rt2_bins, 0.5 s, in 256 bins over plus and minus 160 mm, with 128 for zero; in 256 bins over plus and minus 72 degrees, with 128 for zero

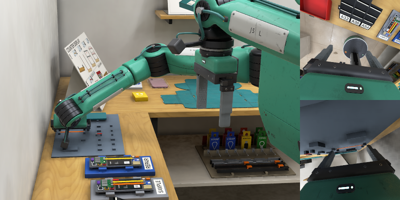R 642 -611 25, -14 -82 -56, 99 -16 0, 106. L 449 202 333, 0 0 -100, 0 -100 0, 110. Camera 845 1102 649, -27 -92 -29, -96 28 1

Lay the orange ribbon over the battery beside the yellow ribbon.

0 127 128 124 127 128 128 8 128 128 128 128 128 128 0
